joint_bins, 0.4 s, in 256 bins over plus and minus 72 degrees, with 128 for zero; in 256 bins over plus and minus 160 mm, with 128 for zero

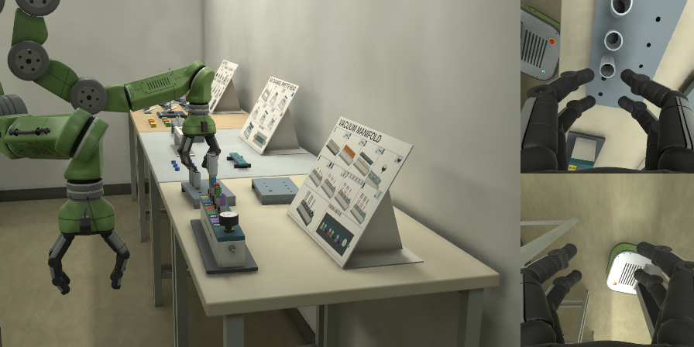R joints 43 -22 66 54 138 121 -100, 367 -462 935, 0 0 -100, -96 -27 0, 68, tips 18 -42 146, 18 42 146, -18 42 146, -18 -42 147. L joints 20 -11 55 60 132 132 -41, 469 340 956, -1 0 -100, 88 47 -1, 29, tips 19 23 147, 18 -23 147, -18 -22 146, -18 22 146. Torso joints 845. Base. Camera 680 -1531 1384, -2 97 -23, 100 2 0

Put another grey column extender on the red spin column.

128 128 128 128 128 128 128 138 128 128 128 128 128 128 128 128 128 128 128 128 128 131 119 128 135 117 135 59 128 128 128 128 128 128 128 128 128 128 128 128 128 128 128 128
